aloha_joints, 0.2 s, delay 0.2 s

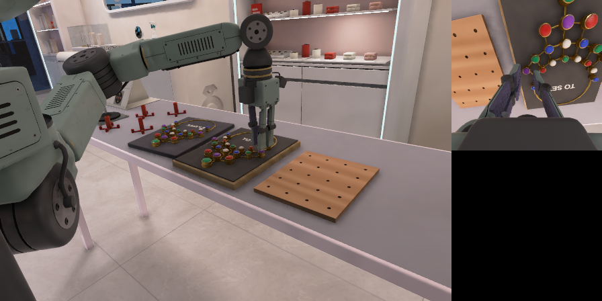R joints -29 107 79 99 72 98 -40, 682 -194 68, 0 0 -100, 53 85 0, 23. Torso joints 578. Base. Camera 23 -373 346, 85 35 -40, 35 -93 -9
[-0.503, 1.861, 1.384, 1.723, 1.256, 1.703, -0.706, 0.19, 0.578, 0.000, 0.000, 0.000]

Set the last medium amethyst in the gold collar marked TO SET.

[-0.570, 1.940, 1.284, 1.639, 1.173, 1.813, -0.609, 0.61, 0.578, 0.000, 0.000, 0.000]
